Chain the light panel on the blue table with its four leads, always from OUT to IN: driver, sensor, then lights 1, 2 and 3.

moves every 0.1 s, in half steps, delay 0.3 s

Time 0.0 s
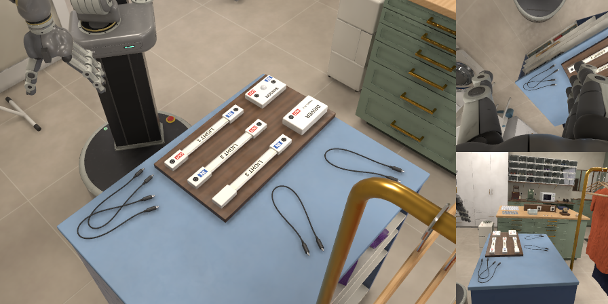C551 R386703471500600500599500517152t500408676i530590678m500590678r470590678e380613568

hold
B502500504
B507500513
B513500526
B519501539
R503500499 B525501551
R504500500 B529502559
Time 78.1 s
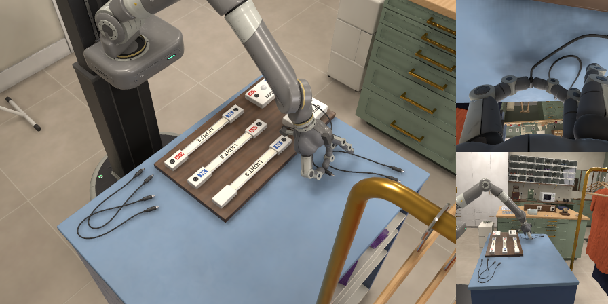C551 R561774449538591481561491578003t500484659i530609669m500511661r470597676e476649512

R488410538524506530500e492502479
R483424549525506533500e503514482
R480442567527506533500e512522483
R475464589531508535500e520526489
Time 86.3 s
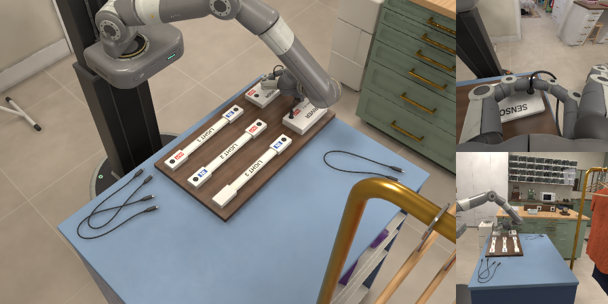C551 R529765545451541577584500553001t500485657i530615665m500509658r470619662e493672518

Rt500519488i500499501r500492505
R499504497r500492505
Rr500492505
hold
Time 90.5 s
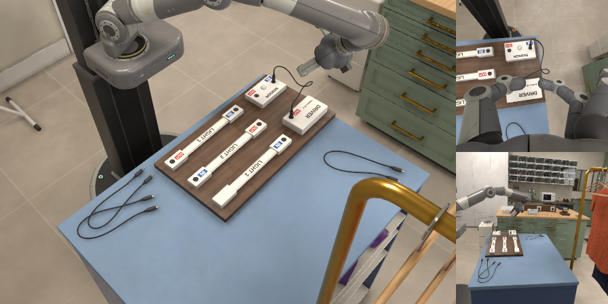C551 R555731514464580547580500560021t500477658i530624657m500521660r470625657e488663517

R577524418459490463500
R579524418461490464500
R580522421463490464500
R581524419464492463500
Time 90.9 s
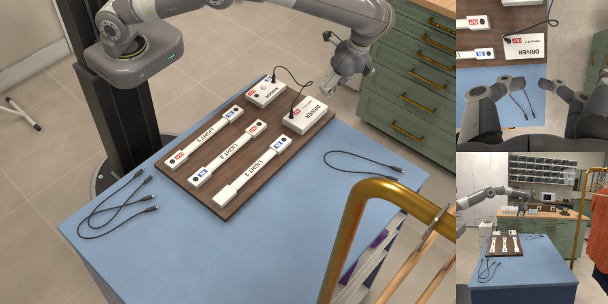C551 R573736493487598514574500567021t500477658i530624657m500521660r470625657e490664519

R582528422466492463500
R580532426468490464500
R578546431469492465500
R571560437472492468500
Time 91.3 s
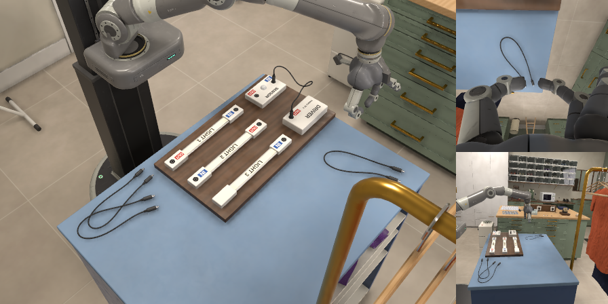C551 R591741475513598487570500572021t500477658i530624657m500521660r470625657e490665520

R562572446475492472500
R555578454481494474500
R540574467485496480500
R526562476488496486500
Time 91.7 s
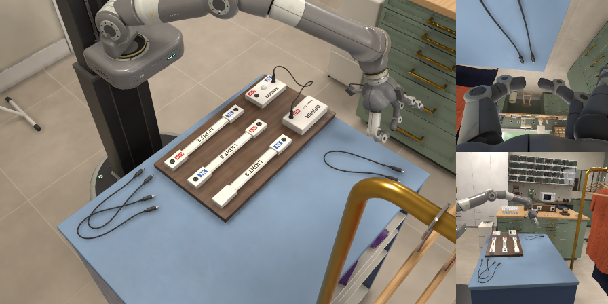C551 R608751460535588469565501576021t500477658i530624657m500521660r470625657e493671518

R514544488493496491500
R504528495
R500514500
hold
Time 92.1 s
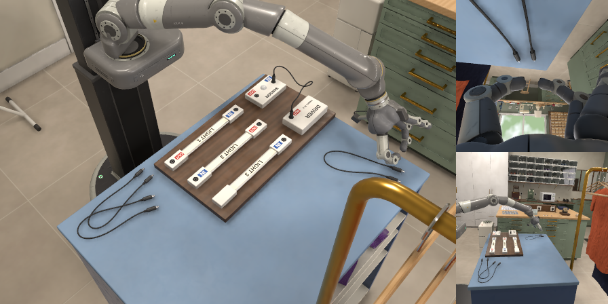C551 R616764453546580462563501577021t500477658i530624657m500521660r470625657e496681516

hold
hold
R497510503
R491522505
R489536506
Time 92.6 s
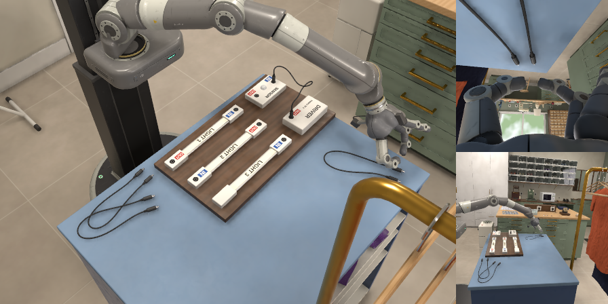C551 R616767453548579461563500578021t500477658i530624657m500521660r470625657e496683516

R489544506498498499500
R492548503
R497540501
R502526501
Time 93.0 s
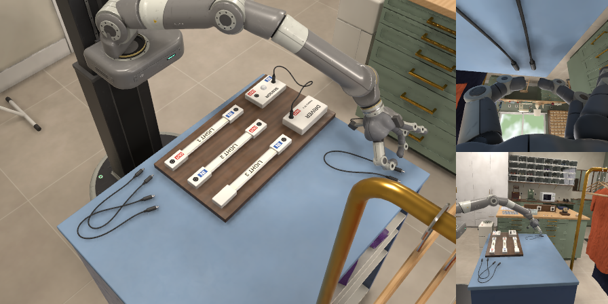C551 R615772454548579461563500578021t500477658i530624657m500521660r470625657e497683517

R502514501
R500508500
hold
hold
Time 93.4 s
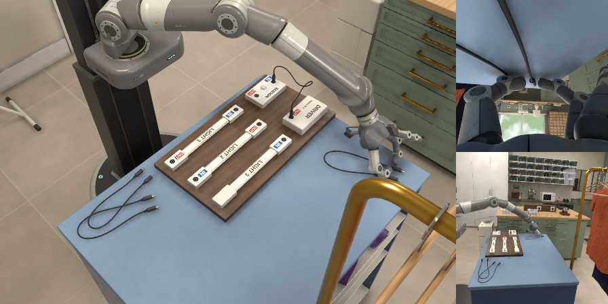C551 R614780454548579461562500578021t500477658i530624657m500521660r470625657e498686517

Rt500504500m500495500
hold
Rm500495500
Rt500503500m500495500
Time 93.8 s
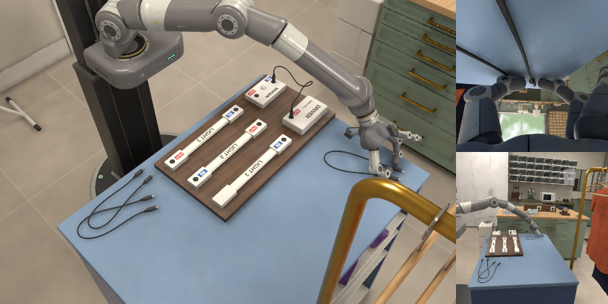C551 R614780454548578461562501578021t500477658i530624657m500521660r470625657e498686517

Rt500503500m500495500
Rm500495500
Rt500503501m500495500
Rt500503501m500495500
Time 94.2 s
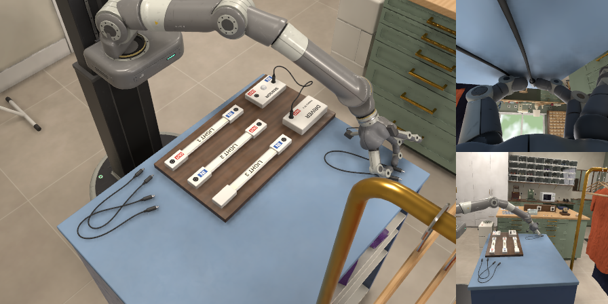C551 R614781454548578461562501578012t500480657i530624657m500516660r470625657e498687517

Rt500499501m500499500
Rt500507496i500497503m500487492r500498502
Rt500515491i500493506m500476483r500494505
Rt500521487i500493506m500468475r500493506
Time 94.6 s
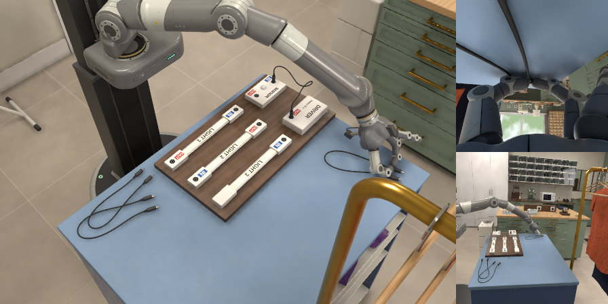C551 R614780454548578461562501578005t500483658i530624657m500511661r470625657e498686517

Ri500492506r500493506
Ri500492506r500492506
Rt500521486i500492506m500467474r500492506
Ri500492505r500492506
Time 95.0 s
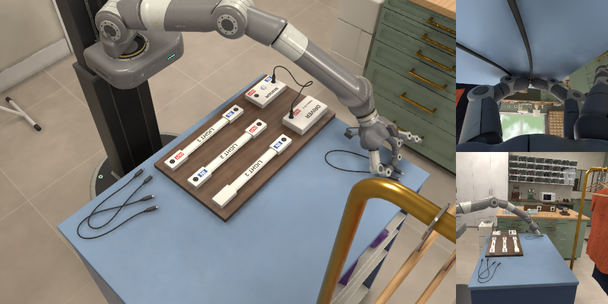C551 R614780454548578461562501578004t500483657i530619662m500510660r470620661e498686517

Rt500522486i500492505r500492505
R502510501i500492505r500495504
Ri500492505
Ri500493504r500497502
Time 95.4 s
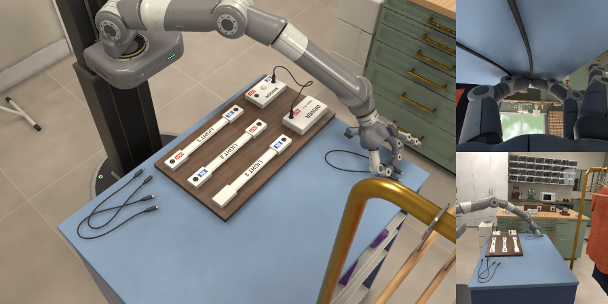C551 R614780454548578461562501578004t500483658i530611668m500510661r470612667e498686517

Ri500496502r500498501
R499512502
Ri500498501
Rr500498501
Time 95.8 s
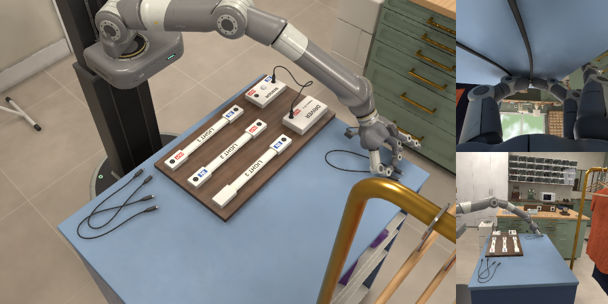C551 R614780454548578461562501578004t500483658i530601674m500510661r470606672e498687517

R499512502502500501500
hold
Ri500499500m500466473r500498501
R499508502
R499502502
R497486501502500501500t500522485i500498501r500498501
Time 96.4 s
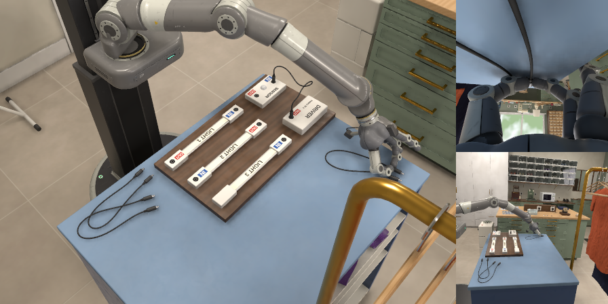C551 R614780454549578461562500578004t500483658i530597676m500510661r470603673e498686517

R496462500504500502500
R489432500503500503500t500520487i500496501m500469476r500497501e488456502
R481414498506500507500t500517490i500496501m500474481r500496502e482446501
R476400500509500510500t500514492i500496502m500479486r500495502
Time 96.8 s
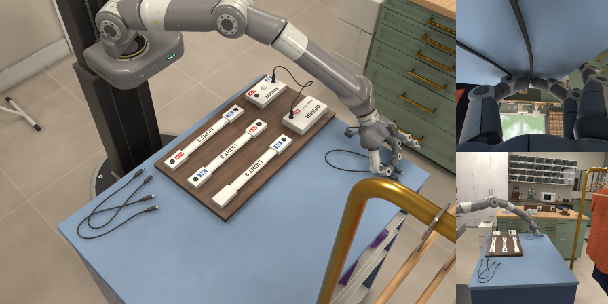C551 R614779454548579462562500578003t500483659i530596676m500510662r470601674e497685517

R470390500510500513500t500515491i500499500m500476484
R463386504510500513500t500517489i500501500m500473481
R457388508512502514500t500519487i500502499m500471478r500498500
R453392508512502514500t500521486i500503499m500468475r500499500
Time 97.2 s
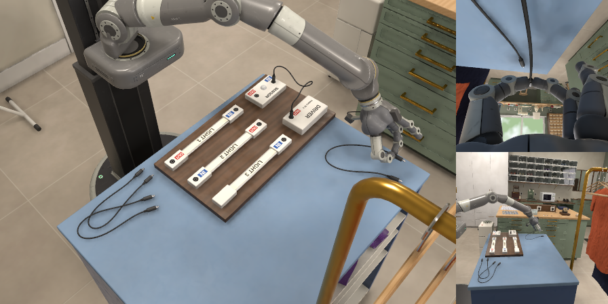C551 R610762454545582465562500579003t500484659i530592677m500510662r470597676e493674516

R450394511510500513500t500523484m500466472
R444396515510500513500r500501500
R438398517510500513500
R436400518510500513500
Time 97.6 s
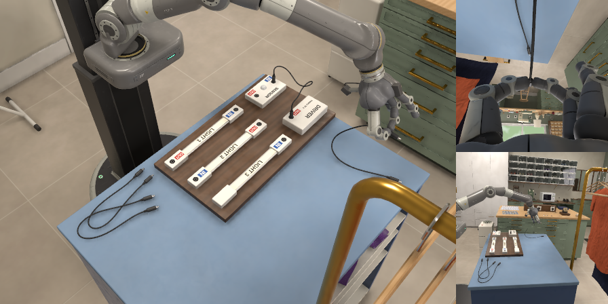C551 R601737456537588471562500578003t500484659i530593677m500510662r470593677e487661516

R434404522510500513500
R432406525510502513500
R431406525510502513500
R431408525510500513500
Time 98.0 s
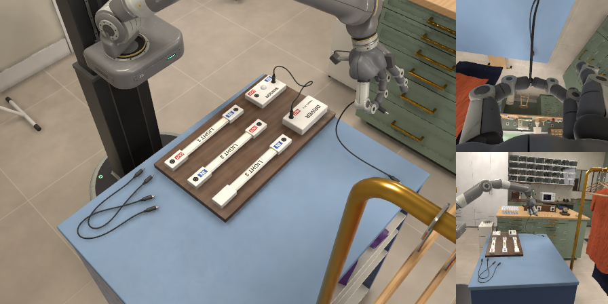C551 R588715459529593477562500579003t500484659i530594677m500510662r470594677e478649517

R429414524510496513500
R431426525512494514500
R435440524513490516500
R443458526512486518500
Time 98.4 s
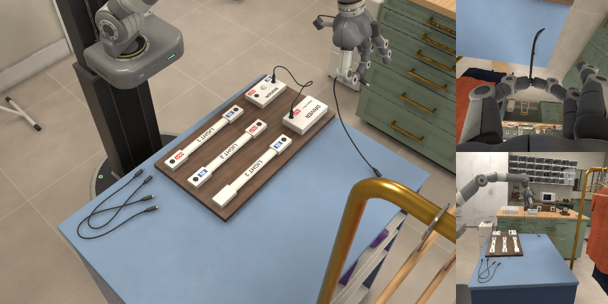C551 R573694465522596483562500579003t500484659i530594677m500510662r470594677e470639520

R449474528511484520500
R452490531513480521500
R458504532514478523500
R467522531512474527500
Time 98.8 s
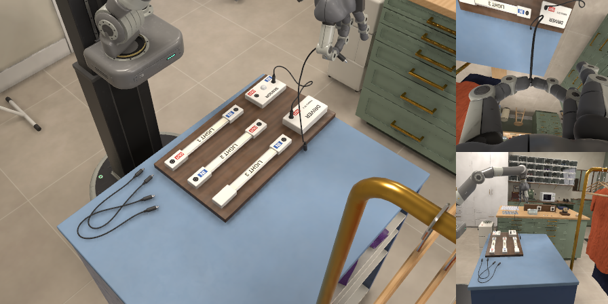C551 R558681470512599492555500583003t500484659i530594677m500510662r470594677e465634521

R476540535513470530500
R481556540512468533500
R484570541509464534500
R487582545506462535500
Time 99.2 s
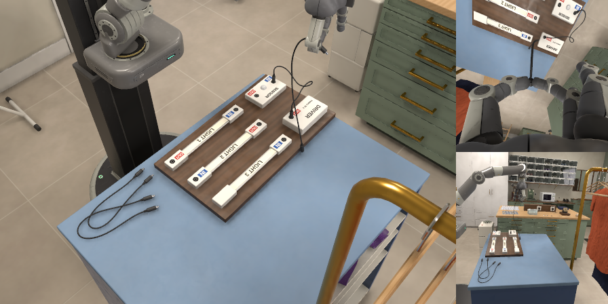C551 R549680476499600500542500591003t500484659i530594677m500510662r470594677e466636521

R490594548504462537500
R490600553501464538500
R487598555499464537500
R482594557498464534500
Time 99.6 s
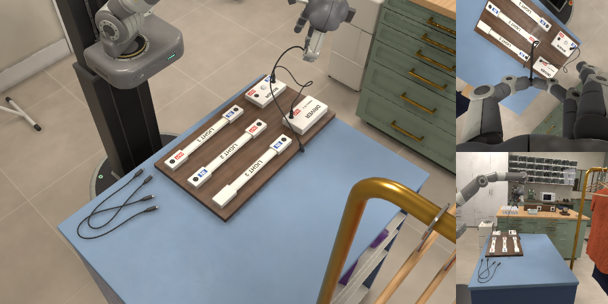C551 R545693485475597504517501599003t500484659i530594677m500510662r470594677e474642522

R475590563495466533500
R463582567494470530500
R448576569493472525500
R438570569492474523500
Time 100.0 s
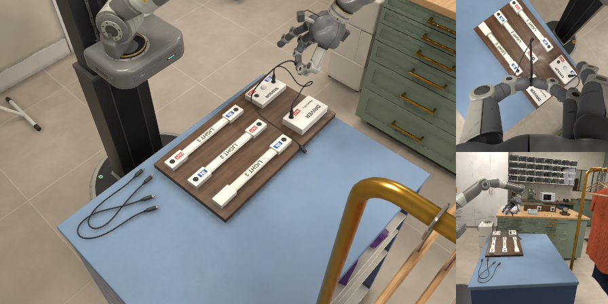C551 R541714496449586493488501599003t500484659i530594677m500510662r470594677e483648530

R432566571491476522500
R436564568491478520500
R443562561493480517500
R454556546494484513500
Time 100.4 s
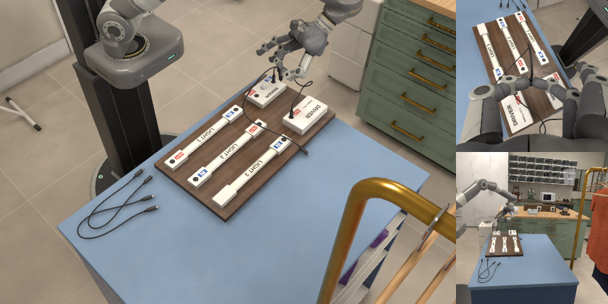C551 R529734512434571473463501593003t500484659i530594677m500510662r470594677e484648540

R468548530496490509500
R482536516498496506500
R492522508499498502500t500522484m500467474
R499512502t500519487i500497501m500472479r500497501
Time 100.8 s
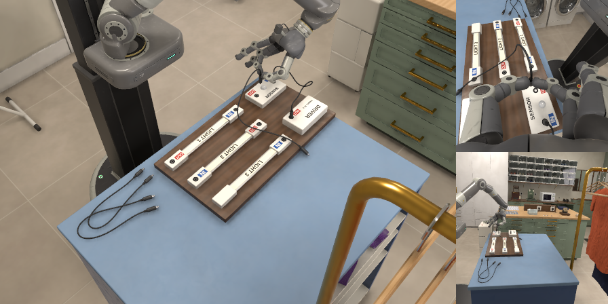C551 R517748525431559458448501586003t500484659i530594677m500510662r470594677e485648548

Rt500515489i500494502m500476484r500494502
Rt500512492i500495502m500481488r500495502
Ri500499500r500499500
Ri500503499r500502499
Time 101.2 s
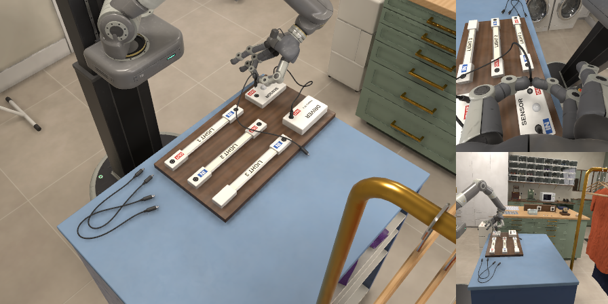C551 R514753527431557455446501584003t500484659i530594677m500510662r470594677e487651549

R500506500i500504498r500504498
R502520501501500498500
R504530502
R502532501499500497500
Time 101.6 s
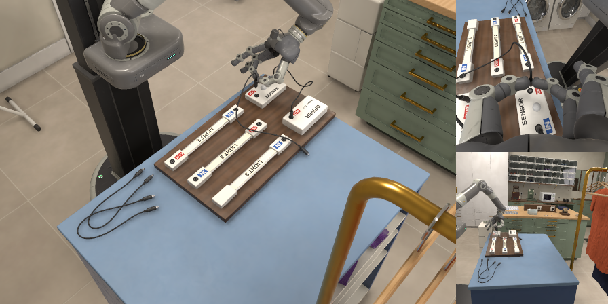C551 R514754527431557455446501584003t500484659i530589678m500510662r470590678e487651549

R500528500
R500522500501500498500i500502500r500501500
R500514500
R500508500
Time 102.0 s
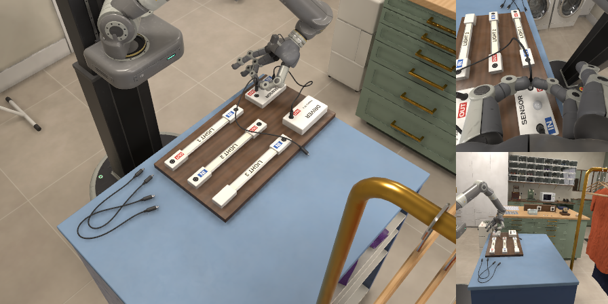C551 R515759528432558455446502584003t500484659i530593677m500510662r470593677e489654549

R500506500
Rt500514491m500478486
R500506500t500516489m500475483
R498506499t500518488m500472480
